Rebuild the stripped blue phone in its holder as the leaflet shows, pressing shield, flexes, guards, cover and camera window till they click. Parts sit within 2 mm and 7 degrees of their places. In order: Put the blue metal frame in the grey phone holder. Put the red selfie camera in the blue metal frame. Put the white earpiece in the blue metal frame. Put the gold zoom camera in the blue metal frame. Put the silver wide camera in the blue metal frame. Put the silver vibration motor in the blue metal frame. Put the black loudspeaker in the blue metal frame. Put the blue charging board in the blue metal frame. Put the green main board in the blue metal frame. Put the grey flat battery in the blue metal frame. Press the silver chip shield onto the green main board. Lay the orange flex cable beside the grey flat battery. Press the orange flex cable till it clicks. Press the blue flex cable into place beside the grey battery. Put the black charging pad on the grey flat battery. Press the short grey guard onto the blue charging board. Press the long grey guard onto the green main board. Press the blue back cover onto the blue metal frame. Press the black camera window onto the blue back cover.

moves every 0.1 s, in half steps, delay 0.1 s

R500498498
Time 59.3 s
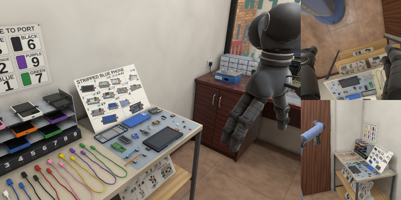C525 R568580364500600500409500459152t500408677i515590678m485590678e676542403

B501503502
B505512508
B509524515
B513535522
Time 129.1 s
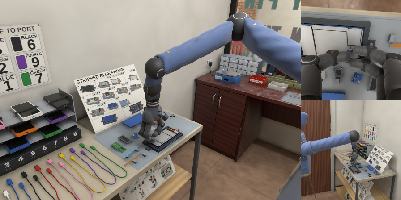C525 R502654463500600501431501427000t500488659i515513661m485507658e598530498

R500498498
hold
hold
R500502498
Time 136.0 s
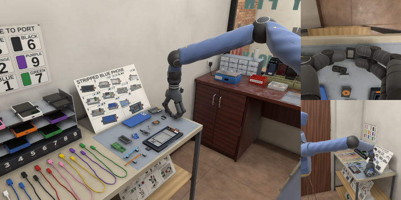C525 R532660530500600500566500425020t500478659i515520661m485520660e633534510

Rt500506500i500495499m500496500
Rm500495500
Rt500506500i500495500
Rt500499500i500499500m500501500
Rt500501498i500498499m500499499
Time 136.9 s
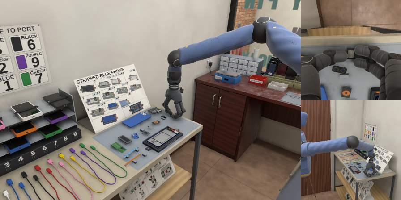C525 R532660530500600500566500425013t500482658i515517660m485517660e633534510

hold
Ri500497499
hold
R500490496
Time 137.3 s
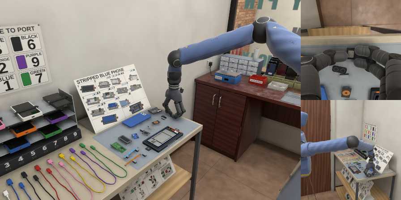C525 R532660530500600500566500425013t500482659i515517660m485517660e633534510

R498484494
R493476484
R485472469
R472470445500498500500
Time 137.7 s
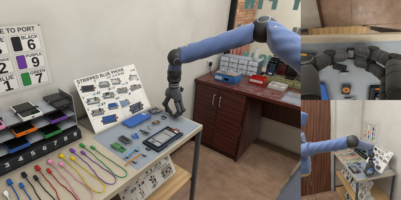C525 R531657528500600500566500425013t500482659i515517660m485517660e633532509

R461472424
R454482408500496498500e456488488
R452490402500496498500
R448494400498496500500
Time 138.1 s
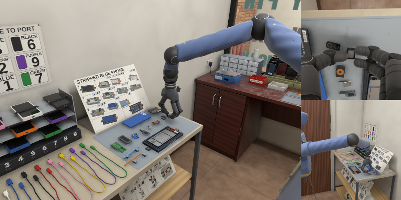C525 R523653512501600500568500426013t500482659i515517660m485517660e625529506

R450496402498496500500
R452498402e443502486
R452500402500496500500e443500484
R450498400e439502482
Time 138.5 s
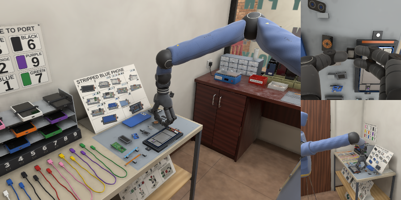C525 R513653491501600500569500428013t500482659i515517660m485517660e613529503

R450498400498496500500e437506479
R454500408498496500500e439508480
R459504418e447510482
R470502441
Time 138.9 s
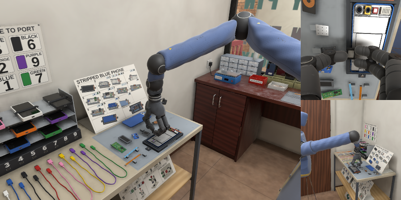C525 R503653471501600500571499430013t500482659i515517660m485517660e600529498

R481502463498498500500
R493500484
hold
R500498496
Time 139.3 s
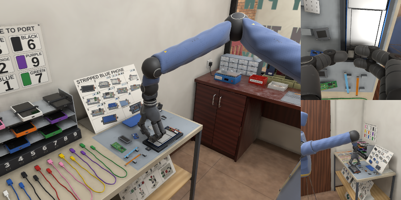C525 R500654465501600499572499430013t500482659i515517660m485517660e597530497

hold
hold
hold
R498502498502500500500
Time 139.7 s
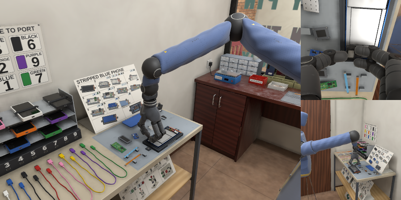C525 R500654464501600499572499430013t500482659i515517660m485517660e597530497

R498506496
R500508496502502498500
R500506498
R500502498502500500500
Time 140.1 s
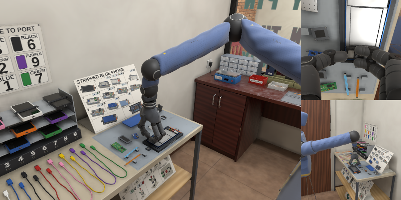C525 R499656464502600500571499430013t500482659i515517660m485517660e595531497

hold
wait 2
Rt500502499i500498499
Rt500501500i500499500m500499500
Rt500499500i500501500m500501500
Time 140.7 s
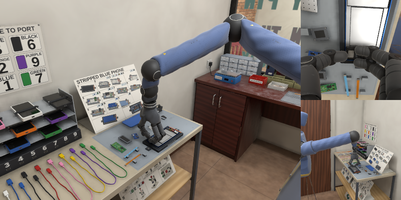C525 R500656464501600501571499430013t500482659i515517660m485517660e595531497

Rt500498500i500503500m500503500
Rt500497500
Rm500502500
hold
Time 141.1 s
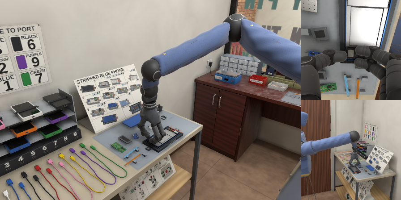C525 R500656464501600501571499430018t500480659i515519660m485520660e595531497

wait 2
R500496498
R500494498
R500492496
R500490496
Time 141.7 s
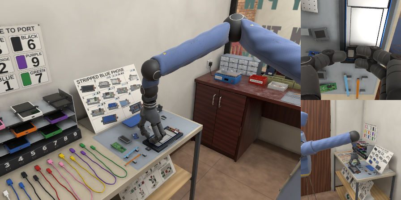C525 R500656464501600501571499430019t500479659i515520660m485520660e595530496

hold
hold
hold
hold
R498482498
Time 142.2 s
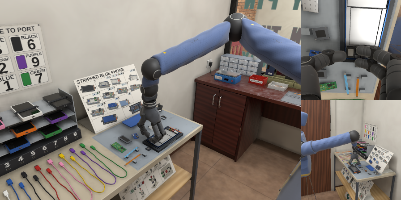C525 R500655464501600501571499430019t500479659i515520660m485520660e595530496

R498466498
R500458498
R500462496
R500476498
